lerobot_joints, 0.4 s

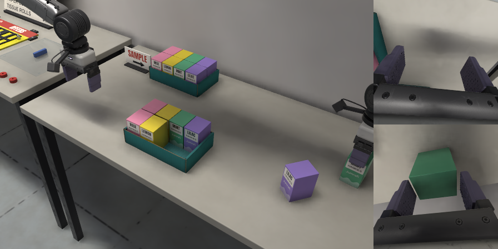R joints 47 72 -122 90 54 -20 -38, 214 -527 95, 0 1 -100, 100 -6 0, 74. L joints -37 55 -63 128 -15 -67 81, -54 238 162, 0 0 -100, -2 100 0, 94. Torso joints 631. Base. Camera -612 -553 715, 64 46 -62, 59 -81 1
{"right_j1.pos": 47.3, "right_j2.pos": 71.7, "right_j3.pos": -122.4, "right_j4.pos": 89.6, "right_j5.pos": 53.5, "right_j6.pos": -19.8, "right_j7.pos": -38.3, "right_grip.pos": 79, "left_j1.pos": -37.0, "left_j2.pos": 54.6, "left_j3.pos": -63.2, "left_j4.pos": 127.9, "left_j5.pos": -15.3, "left_j6.pos": -67.4, "left_j7.pos": 81.3, "left_grip.pos": 100, "t1.pos": 631.2, "forward.pos": 0.0, "left.pos": 0.0, "turn_left.pos": 0.0}

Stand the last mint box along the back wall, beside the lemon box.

{"right_j1.pos": 46.9, "right_j2.pos": 71.0, "right_j3.pos": -122.5, "right_j4.pos": 88.6, "right_j5.pos": 53.9, "right_j6.pos": -19.2, "right_j7.pos": -38.4, "right_grip.pos": 72, "left_j1.pos": -36.9, "left_j2.pos": 54.6, "left_j3.pos": -63.2, "left_j4.pos": 127.9, "left_j5.pos": -15.3, "left_j6.pos": -67.4, "left_j7.pos": 81.3, "left_grip.pos": 100, "t1.pos": 631.2, "forward.pos": -0.1, "left.pos": 0.1, "turn_left.pos": 0.0}
